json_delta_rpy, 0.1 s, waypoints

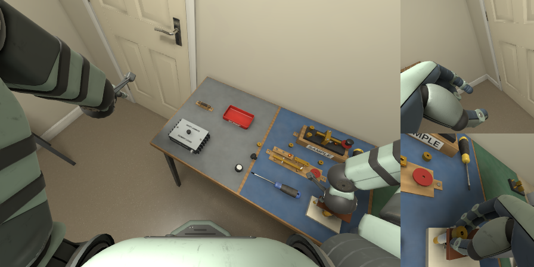R 260 -449 81, 1 4 -100, 27 -96 -3, 12, tips 12 26 104, 19 51 105, 6 50 105, -8 36 47. L 540 262 330, 53 -19 -83, -56 -81 -18, 18, tips 13 -18 105, 13 -61 106, 6 -37 62, -9 -34 55. Base. Head 0 58. Camera 122 -2 746, 53 0 -85, 0 -100 0

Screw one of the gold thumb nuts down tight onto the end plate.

{"right": {"position": {"x": 0.5, "y": -0.3, "z": -1.6}, "rotation": {"roll": -0.1, "pitch": 0.4, "yaw": -9.7}, "grip": 0.01, "thumb": {"thumb_x": 1.8, "thumb_y": 11.6, "thumb_z": -3.8}, "index": {"index_x": -1.1, "index_y": -6.8, "index_z": -2.2}, "middle": {"middle_x": -0.3, "middle_y": -4.7, "middle_z": -1.6}, "ring": {"ring_x": 0.0, "ring_y": -0.7, "ring_z": 0.7}}, "left": {"position": {"x": -0.1, "y": -0.2, "z": 0.1}, "rotation": {"roll": 0.0, "pitch": 0.3, "yaw": -0.7}, "thumb": {"thumb_x": -0.2, "thumb_y": -0.2, "thumb_z": 0.2}, "index": {"index_x": -0.3, "index_y": -0.6, "index_z": -0.1}, "middle": {"middle_x": 0.0, "middle_y": -0.1, "middle_z": 0.2}, "ring": {"ring_x": 0.0, "ring_y": 0.0, "ring_z": 0.1}}, "base": {"forward": 0.2, "left": 0.5, "turn_left": 0.0}, "head": {"pan": -0.1, "tilt": -0.1}}
